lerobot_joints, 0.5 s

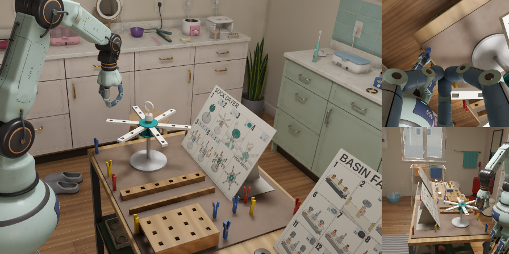R joints -36 18 105 -3 54 99, 380 270 221, 0 0 -100, 48 -88 0, 2, tips 0 -11 142, 7 3 141, -7 3 141. Torso joints 320. Base. Camera 5 -1126 910, 41 78 -48, 90 -44 6
{"j1.pos": -35.8, "j2.pos": 17.8, "j3.pos": 104.8, "j4.pos": -2.9, "j5.pos": 54.4, "j6.pos": 98.9, "grip.pos": 1, "thumb_x.pos": 0.0, "thumb_y.pos": -10.9, "thumb_z.pos": 142.3, "index_x.pos": 6.9, "index_y.pos": 3.2, "index_z.pos": 140.9, "middle_x.pos": -7.3, "middle_y.pos": 3.0, "middle_z.pos": 141.0, "t1.pos": 320.3, "forward.pos": 0.0, "left.pos": 0.0, "turn_left.pos": 0.0}

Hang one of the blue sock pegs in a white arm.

{"j1.pos": -40.5, "j2.pos": 19.3, "j3.pos": 121.7, "j4.pos": -4.2, "j5.pos": 35.7, "j6.pos": 98.2, "grip.pos": 15, "thumb_x.pos": 0.0, "thumb_y.pos": -18.2, "thumb_z.pos": 147.0, "index_x.pos": 15.9, "index_y.pos": 9.3, "index_z.pos": 147.0, "middle_x.pos": -16.3, "middle_y.pos": 9.3, "middle_z.pos": 147.0, "t1.pos": 320.3, "forward.pos": 0.0, "left.pos": 0.0, "turn_left.pos": 0.0}
